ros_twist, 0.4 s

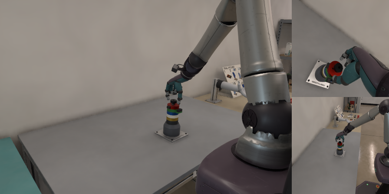R 532 -208 185, 0 1 -100, 99 -10 0, 37, tips 15 12 124, 15 82 125, 6 44 74, -10 40 66, -21 39 59. Base. Camera -103 546 500, 71 -64 -30, -67 -75 3

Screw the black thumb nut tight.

twist: {linear: {x: -0.014, y: 0.007, z: 0.089}, angular: {x: 0.00, y: 0.00, z: 0.02}}
gripper: {position: 0.047}
thumb: {thumb_x: 0.000, thumb_y: -0.017, thumb_z: 0.000}
index: {index_x: 0.000, index_y: 0.017, index_z: 0.000}
middle: {middle_x: 0.000, middle_y: 0.000, middle_z: 0.000}
ring: {ring_x: 0.000, ring_y: 0.000, ring_z: 0.000}
little: {little_x: 0.000, little_y: 0.000, little_z: 0.000}
cmd_vel: {linear: {x: 0.000, y: 0.000}, angular: {z: 0.000}}
